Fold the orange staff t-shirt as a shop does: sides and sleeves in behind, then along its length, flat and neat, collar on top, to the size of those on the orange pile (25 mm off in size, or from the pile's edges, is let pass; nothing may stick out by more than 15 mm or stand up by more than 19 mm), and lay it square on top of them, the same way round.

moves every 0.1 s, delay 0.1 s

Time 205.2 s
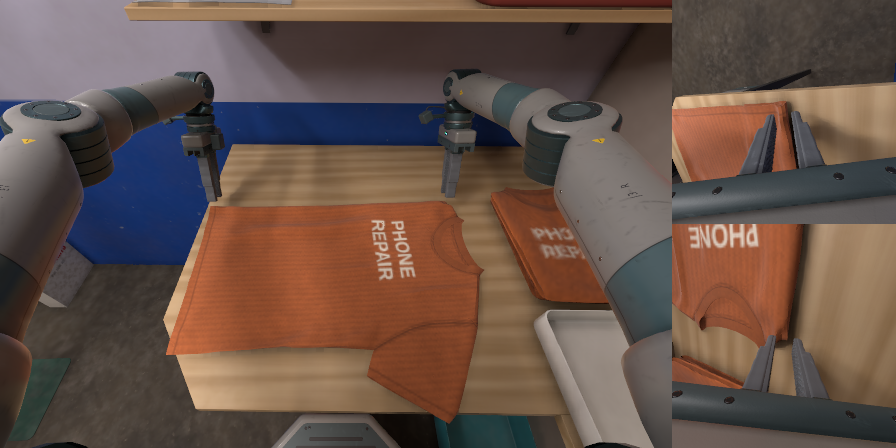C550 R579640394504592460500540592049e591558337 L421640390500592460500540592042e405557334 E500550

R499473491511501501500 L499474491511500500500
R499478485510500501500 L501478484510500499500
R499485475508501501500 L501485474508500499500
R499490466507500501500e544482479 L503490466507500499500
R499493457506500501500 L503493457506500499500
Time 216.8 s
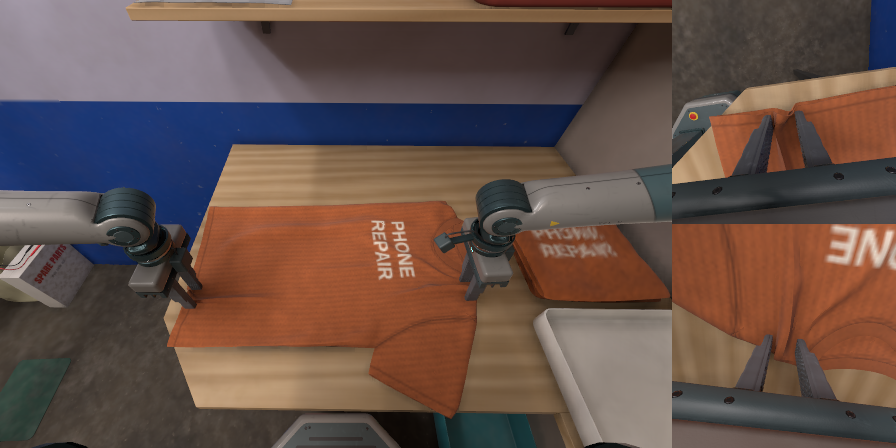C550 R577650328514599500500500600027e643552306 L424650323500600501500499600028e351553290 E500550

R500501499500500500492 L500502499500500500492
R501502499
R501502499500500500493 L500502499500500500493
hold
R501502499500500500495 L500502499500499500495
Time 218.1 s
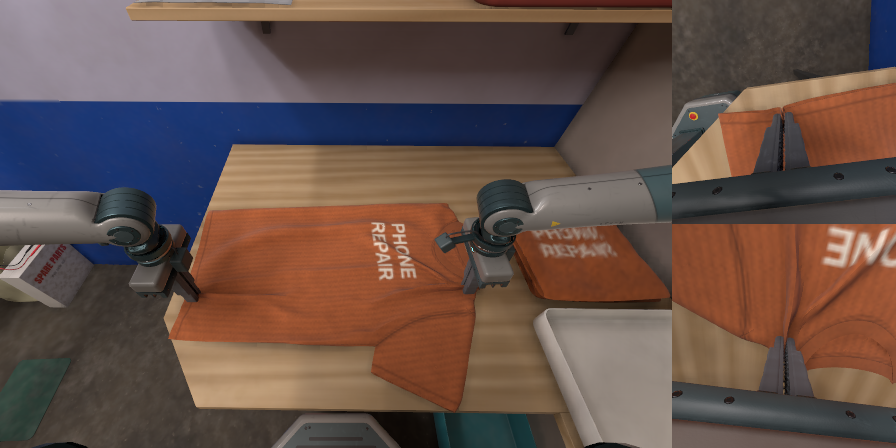C550 R577650328513599500500500600003e644552306 L424650323500600501500499600004e351553291 E500550

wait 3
R501498501500500499500 L499499500
R501495503501500499500 L499495501501499500500
R501490506502500499500 L498490504
R501484507503500499500 L498484506503499500500
R501479510504500500500 L498478509504500501500
R502475513505499500500 L498474513505500501500
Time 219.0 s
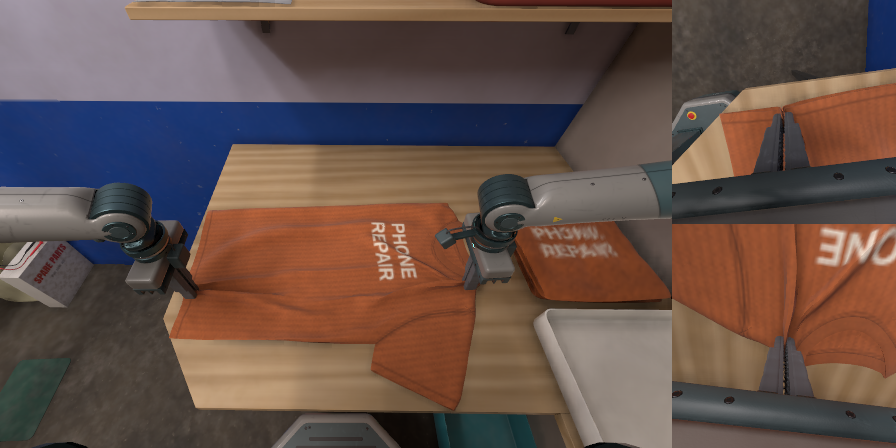C550 R577647330514599502500498600003e644551305 L424647324500600502499498600004e351552289 E500550

R502472518506499499500 L498471518506500501500
R502470522508500499500 L498470522507500500500
R501470525509500499500 L499469524508500500500
R501469527510500499500e499482500 L499469526509500500500
R501469529510500499500 L499469528510500500500
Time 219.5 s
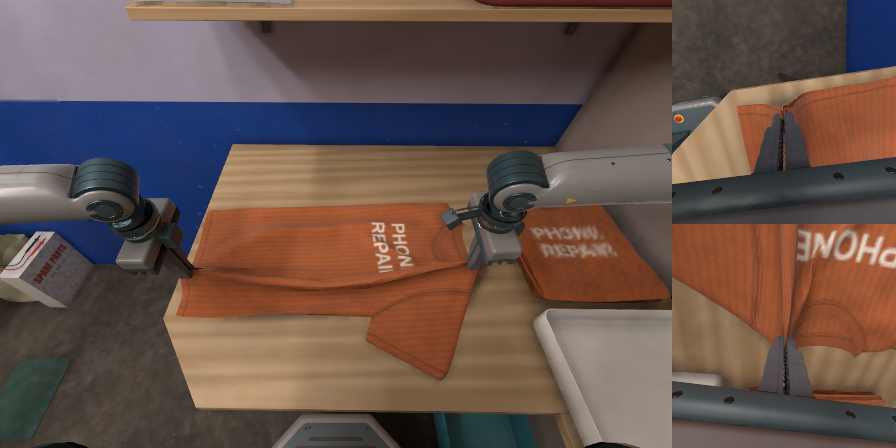C550 R577636337515598511500489599003e645546304 L423636332500599511499489599004e350548288 E500550

R501469530510500499500 L499470530510500500500
R501470531510500499500 L499470531510500500500
R501471531510500499500 L499471531510500500500
R502471530510500499500 L499471531510500500500e502488502
R502470530510500499500 L499470531510500501500
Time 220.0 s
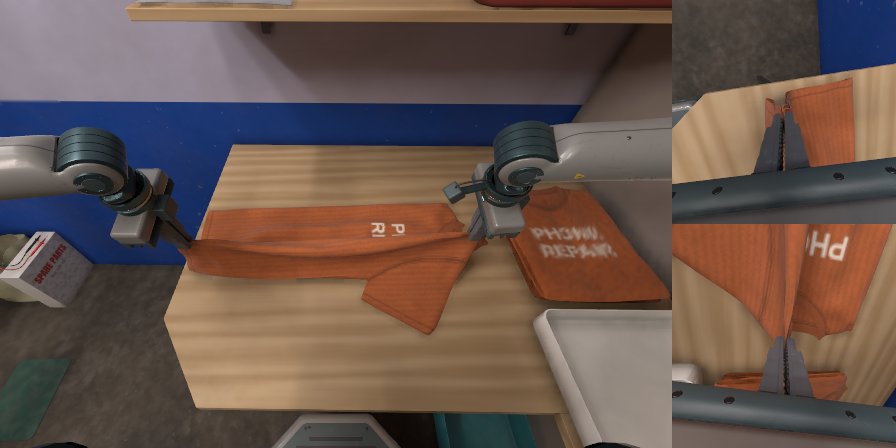C550 R578626349516596523500477597003e644540304 L423626344500597523499477597004e350544287 E500550

R502470530509500500500 L499471530509500501500
R501471531509500500500 L500470530509500501500
R501471531508500500500 L500471530509500500500
R501471531508500500500 L500470531509500500500
R501471531508500500500e494486503 L500471531509500500500
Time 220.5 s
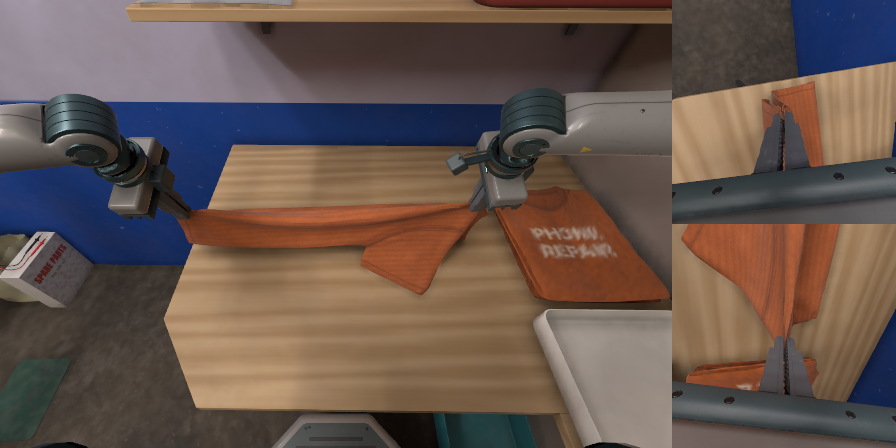C550 R578615361516593533499466594003e644537304 L422615355499594534500466594004e351540288 E500550

R501471531509500500500e494487503 L500471530508500500500
R501471531509500500500 L500471530508500500500
R501471531508500500500 L500471530508500500500
R501472531508500500500 L500473529508500500500e506490507
R500474530508500500500 L500474528508500500500
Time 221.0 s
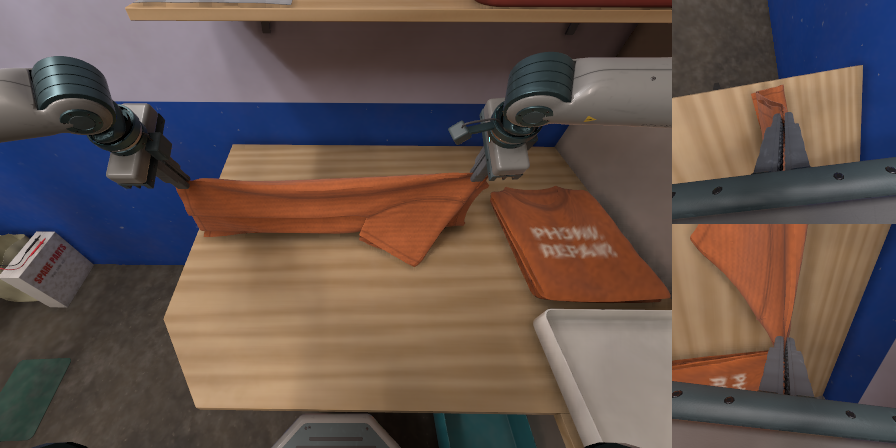C550 R578604373516589542500457590003e642532305 L422604367500590543500457590004e352537290 E500550

R500476527507500499500 L500476526507500500500
R501478524507500499500 L500478523507500500500
R501481520506500500500 L499481520506500500500
R501484517505500500500 L499484517505500500500
R500487514504500500500 L500487513504500500500
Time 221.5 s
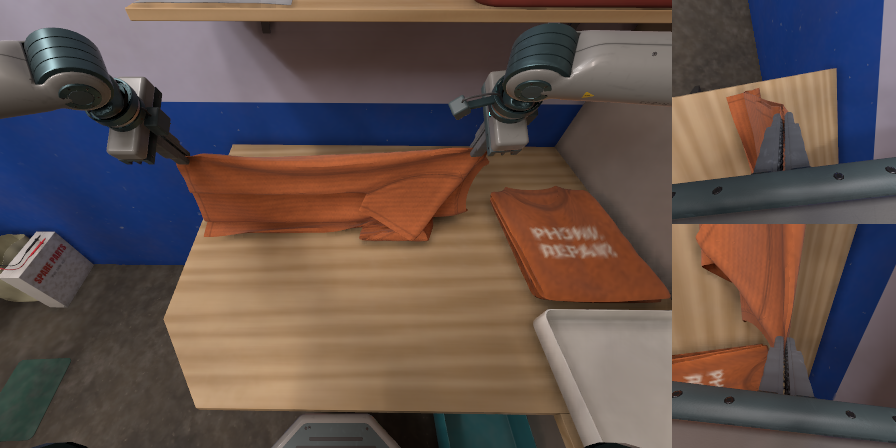C550 R578596383516585550499450586003e640529306 L422596377500587550500450587004e354534292 E500550

R500490510 L500490510
R500493506502500500500 L500493506
R500496503 L500496503502500501500
hold
hold
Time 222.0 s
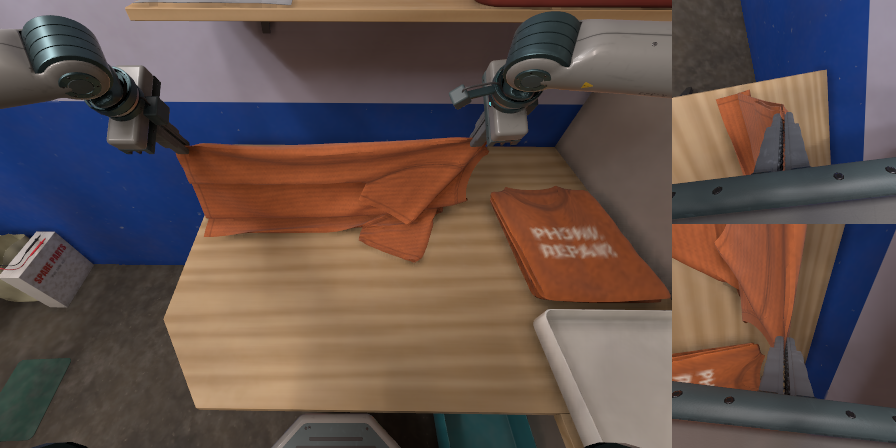C550 R578593387516584552499447585003e639528306 L422593380500585553500447585004e355533293 E500550

hold
L500499499500500500500
hold
hold
hold
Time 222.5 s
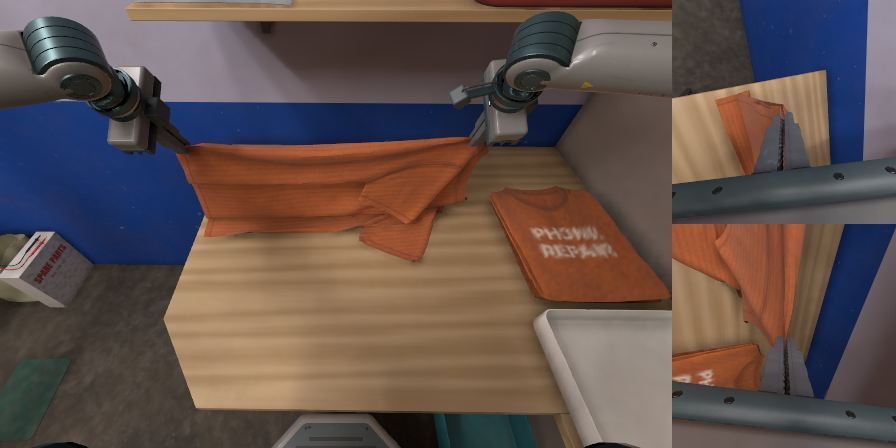C550 R578593387516584552499447585003e639528307 L422593380500585553500447585004e355533293 E500550

hold
R501499498
hold
hold
R501499498
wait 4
L500498499
R501497500502500500500 L500496499501500500500
R501494501503500500500 L500493500502500500500
R501491504505500500500 L501490501504500500500
R502488506507500500500 L501487503506500500500
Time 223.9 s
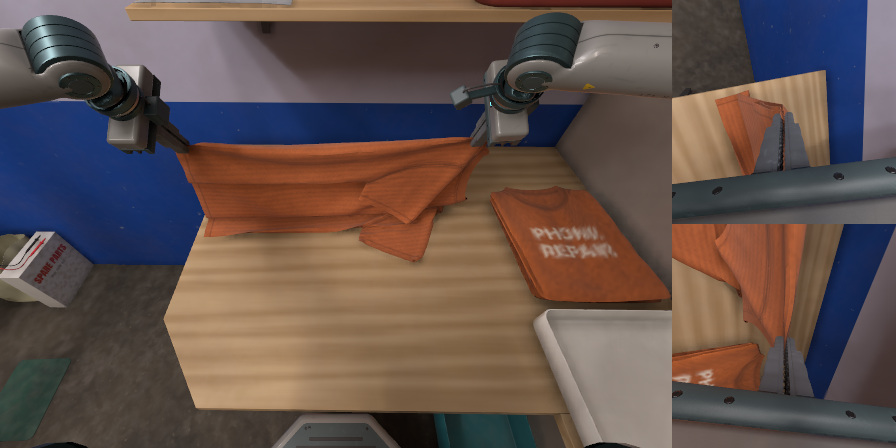C550 R578593387516583553499446584003e640529306 L422593381500585553500447585004e355533293 E500550

R502488509508500500500 L501488505507500500500
R501490511509500500500 L500489506507500500500
R501492514510500500500 L500492507507500500500
R500495516511500500500 L500494508507500500500
R500496518511500500500 L500496508508500500500
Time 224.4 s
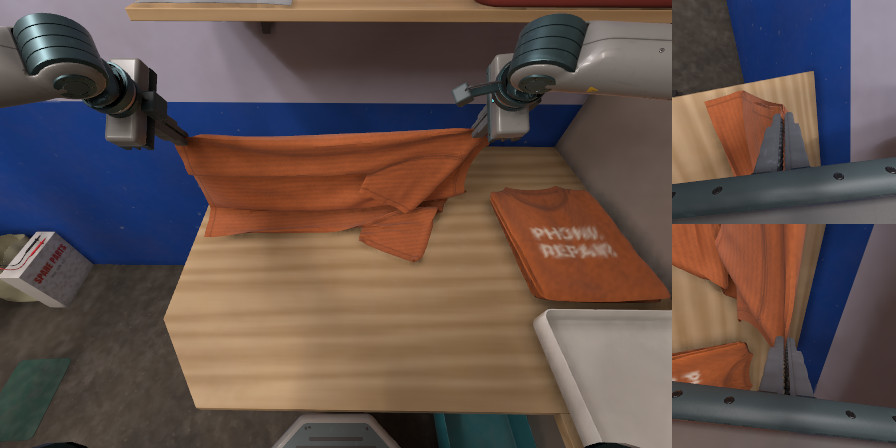C550 R579589391516578561500439579003e641529305 L422589383500581559500441581004e354533292 E500550

R499497519511500500500e498506504 L500496509507500500500
R499497517509500500500 L500497508507500500500
R499497514507500500500 L500498506
R499498508505500500500
hold
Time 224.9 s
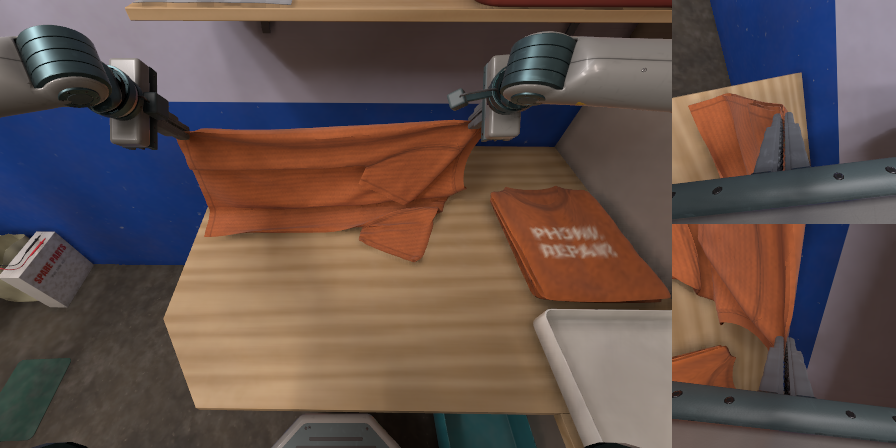C550 R578588398516570570500429571003e640531306 L422588386500575566500434575004e353535292 E500550

R500499501 L500498500
hold
hold
hold
L500499499
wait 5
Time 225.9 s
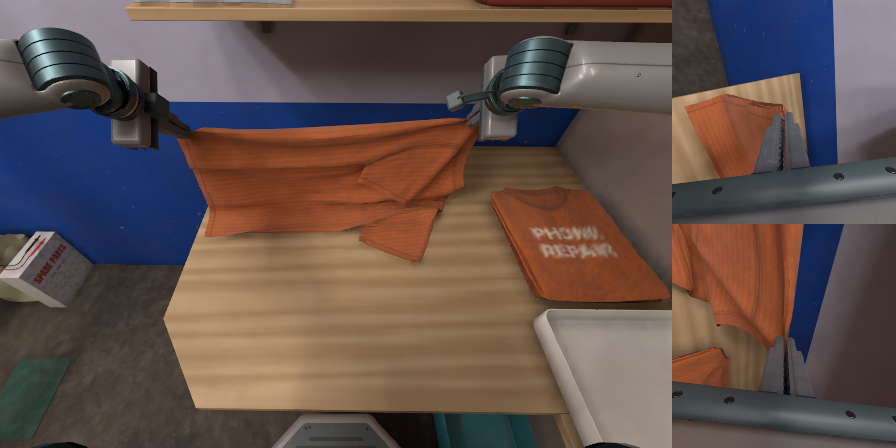C550 R578588399516568571500428569003e640532307 L422588387500575566500434575004e353535292 E500550

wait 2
R501501498 L500502499501499500500
R501504498 L500505498
R500508497 L499509497e499503500
R500511496500500500500 L499511496501500500500e500503500
R500512491499500500500 L499512494
R501512484 L500513491
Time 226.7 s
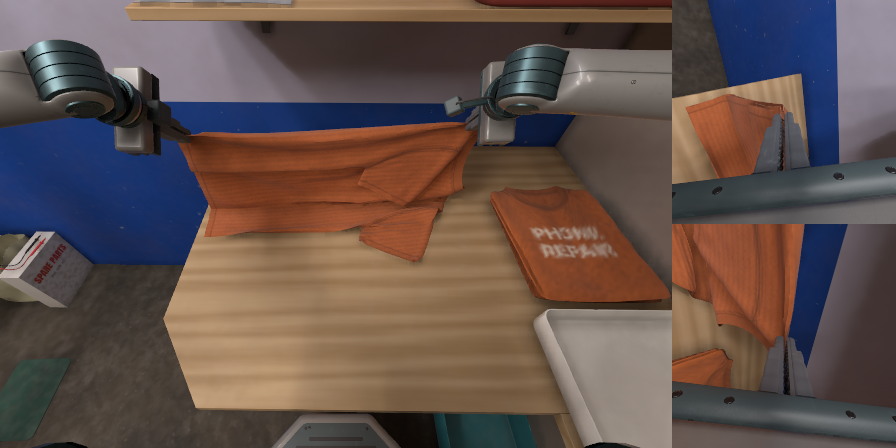C550 R578591398516568571500428569003e640533307 L422591386500574567499433574004e353536291 E500550

R501512474498501500500 L500513486500500500500
R502513466497501500500 L501513482499500500500
R501515463496500500500e509503491 L500515478498500500500
R501518464496500500500 L500517477497500500500
R500520467495500500500 L500520477497500500500
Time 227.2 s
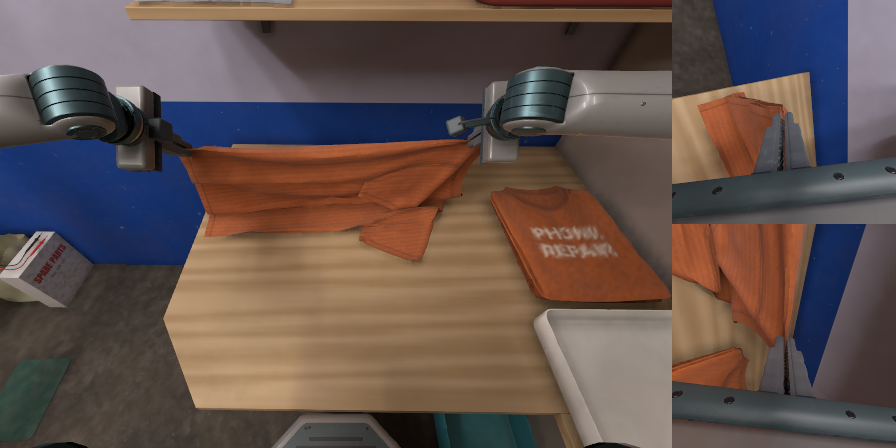C550 R578596388516571569500430572003e643535304 L422596381500575566499434575004e352538290 E500550

R500523470495500500500 L500522477496500500500
R500524472495500500500 L501524477496500500500
R500525474495500500500 L501525476496500500500
R500526474495500500500 L500526476497500500500
R500526475495500500500 L500526476497500500500
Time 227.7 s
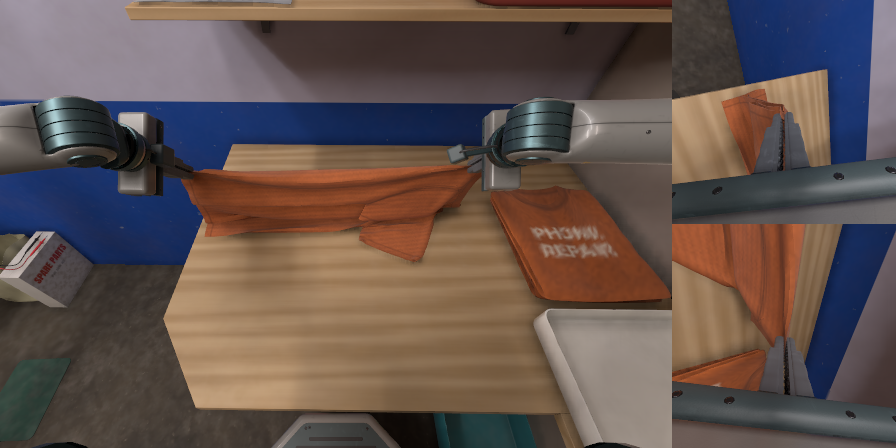C550 R578605377515575564500435576003e645538302 L422605372500578562499438578004e350541287 E500550

R500527476495500500500e501509500 L500527476497500500500
R501527476495501500500 L500527476496500500500e498507497
R501527476495501500500 L500527475496500500500
R501527475495500500500 L500527475496500500500
R500526475495500500500 L500526475496500500500
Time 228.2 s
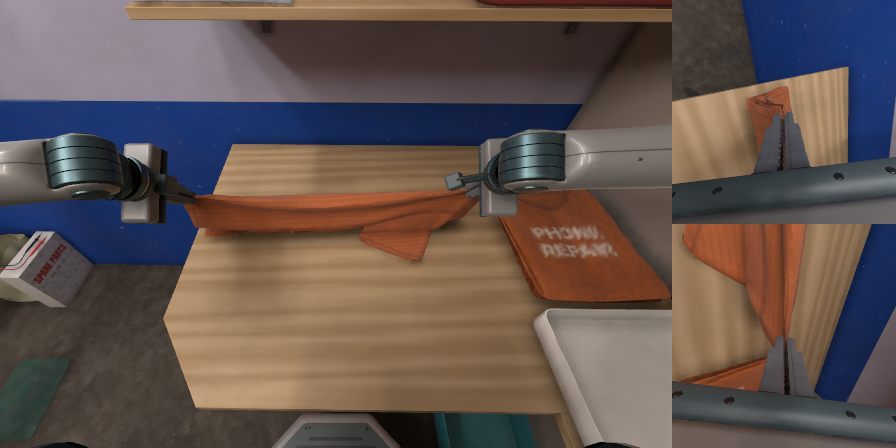C550 R578616369516579559500440580003e646541302 L422616364500581559499441581004e348545285 E500550

R500526475495500500500 L500526475496500500500
R500525475495500500500 L500525476496500500500
R500525475495500501500 L501525475496500500500
R500525474495500501500 L500525475496500500500
R500525474495500501500 L501525475496500501500
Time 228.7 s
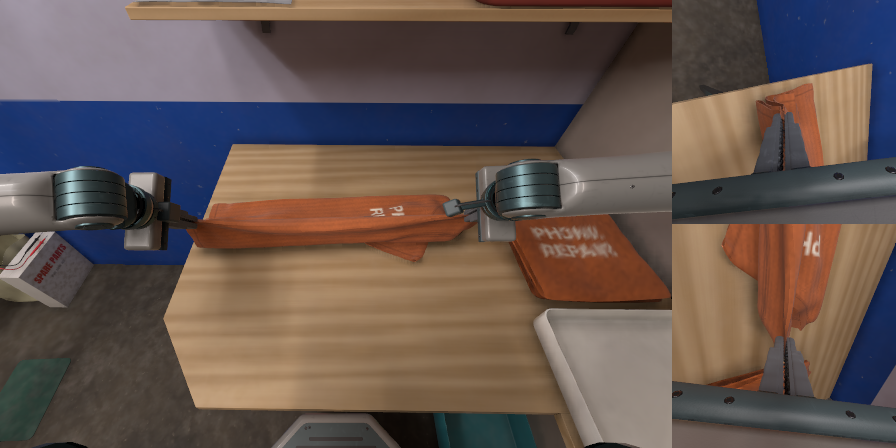C550 R578626360515583554500445584003e647546302 L422626355500584554499446584004e347549283 E500550

R500525474495500501500e501510499 L500525475496500501500
R500525475495499501500 L500525475496500500500
R500525475495499500500 L500525475495500500500
R500524475495499500500 L500524475495500500500
R500522477495500500500 L500522477496500500500
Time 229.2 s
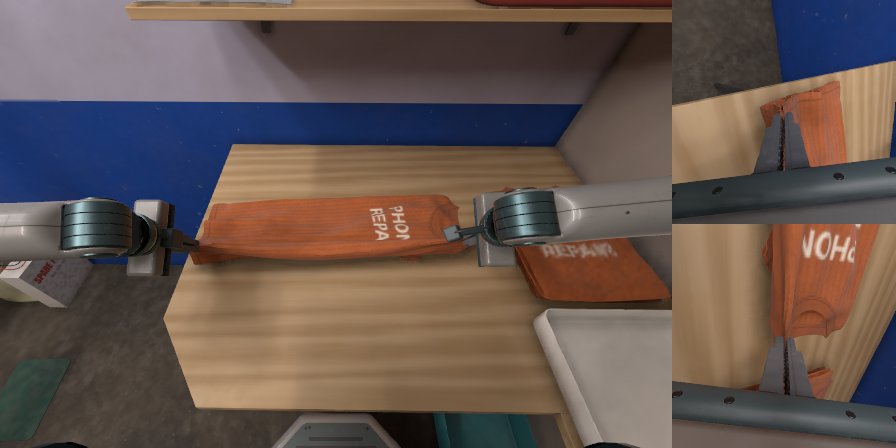C550 R578636350514586549500451587003e648551301 L422636346500587550500450587004e347553282 E500550

R500521478495500501500 L500520479496500500500
R500518480 L500518481
R500516482497500501500 L501516482497500500500
R500513484498500500500 L501514484e501505501
R500511487498500500500 L501512486498500500500e501502502
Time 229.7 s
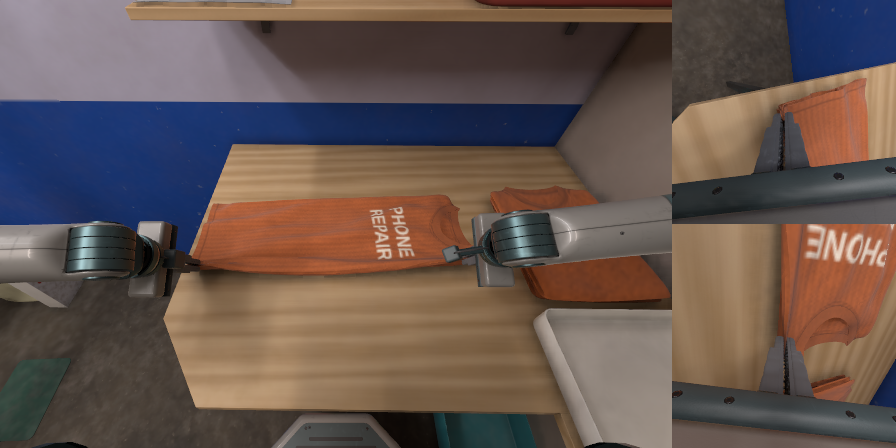C550 R578643343514588545500455589003e648555300 L422644338500589546500454589004e346557281 E500550

R500509489 L500510489
R500507492 L500507492
R500505494 L500504494499500500500
L500502496
hold
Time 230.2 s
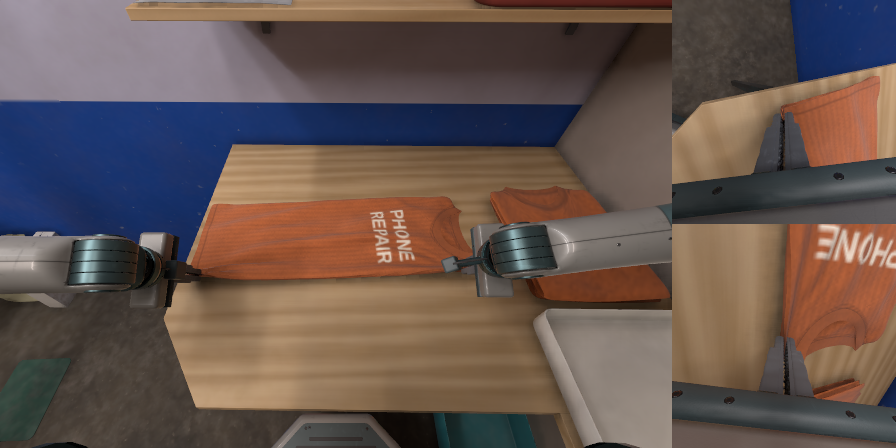C550 R578647340514589543500456590003e648558299 L422647335500590545500455590004e346558281 E500550

hold
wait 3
R501499498499500499500 L500499498498500500500
R501499497498500499500 L500499496497500501500
R500500495496500499500 L500499494496500501500
R500500495495501499500 L500500492495500500500
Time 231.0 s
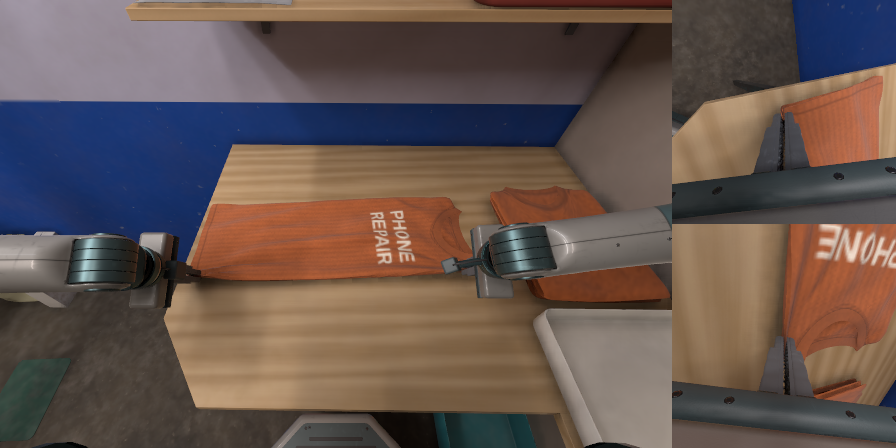C550 R578647339514589542500457590003e648558300 L422647334500590543500457590004e346558281 E500550

R500500494495501499500 L500500492495500500500
R500500495495501499500 L500500492495500500500
L500500494
R500499498498500499500
R500499498
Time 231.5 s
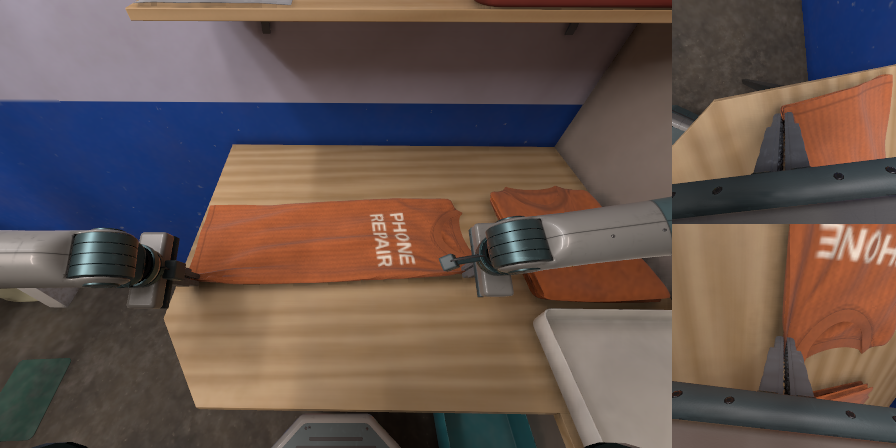C550 R578647337516592537500462593003e647557301 L422647332500592538500462592004e347557281 E500550

hold
hold
hold
R501500499500500500519 L500500498499500500518
R501501498500500500521 L500501497499500500520
R500502495498500500500 L500501495497500499500
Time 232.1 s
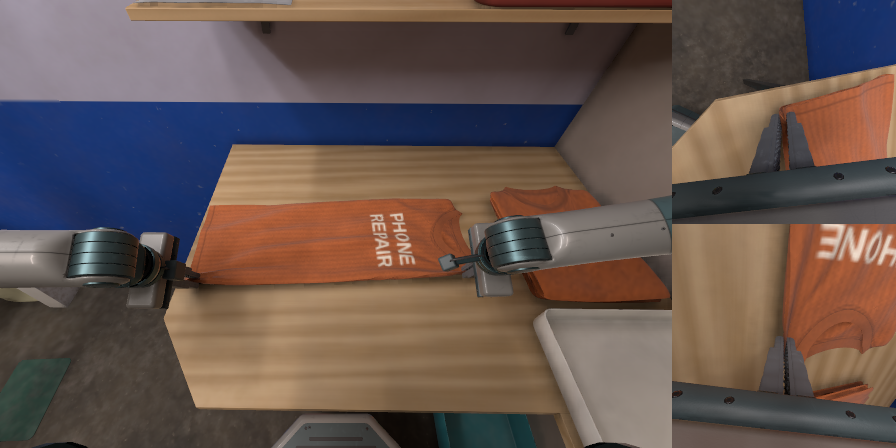C550 R578647337516592537500463593018e647557301 L422648332500593537500463593023e347557281 E500550

R500501492497500500500e501496501 L500500492496500499500
R500500490496500500500e499495502 L500499491495500500500
R500498489495500500500 L500498490495500500500
R500496488494500500500 L500497490495500500500
R500494487493500499500 L501495488494500500500
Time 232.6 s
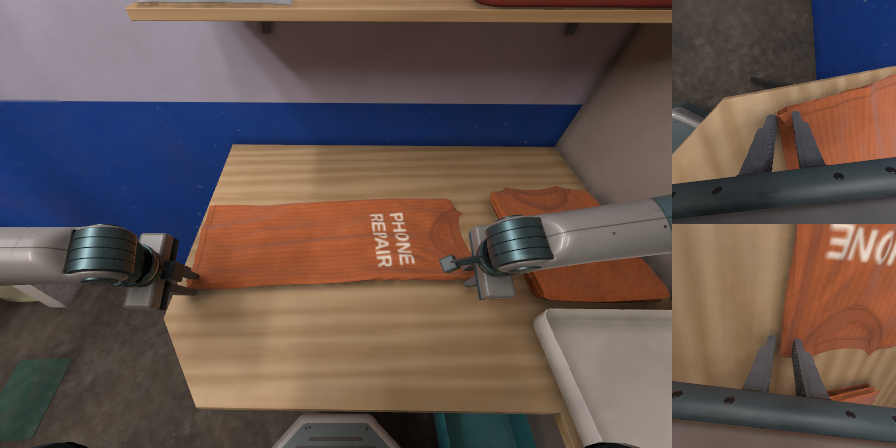C550 R578647334516593533500467594024e647556302 L422648329500595532500468595024e346556281 E500550

R500491488492500499500 L500493488492500500500
R500487490491500499520 L500488490491500500520
R500477494491500499500 L500480493490500500500
R500469496490501500500 L500472496490500500500
R500465498491502500500 L501466497491500500500
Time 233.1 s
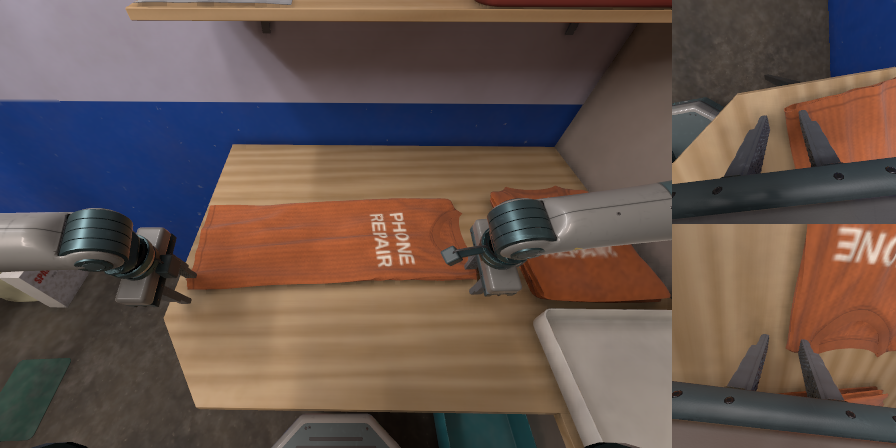C550 R578643331517596523499477597044e646552302 L422644326500598522500478598044e346554281 E500550

R500466498491503501500e499474500 L501464498492501500500
R498471498493506503500 L502469499493505500500
R495477499495509504500 L504474501494509500500
R491481499497512505500 L507480503495512500500
R487484500498513506500 L511482505496514499500
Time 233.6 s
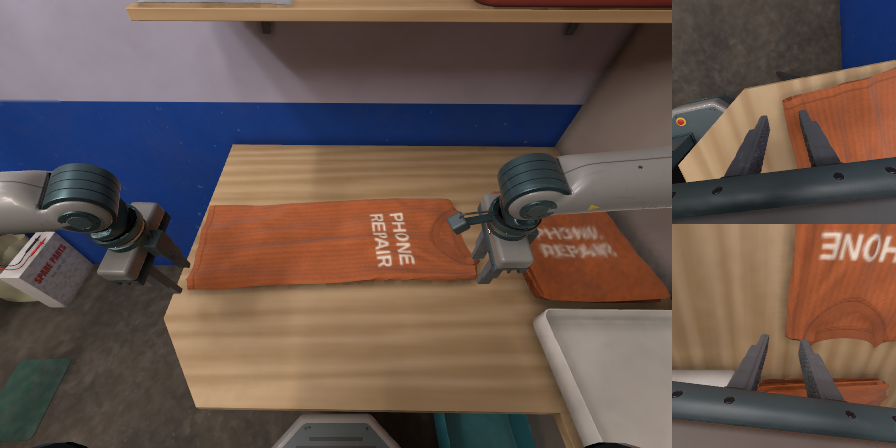C550 R578632331515598512507487599044e647544302 L423632326501599512505488599044e347547282 E500550

R482485500499514506500 L514484508496515499500e510487517
R478486500499514507500 L518485510496515499500
R474487500499514506500 L522486511496515499500
R471488500498514506500 L526487513496515499500
R466489500498514506500 L529488515496515499500
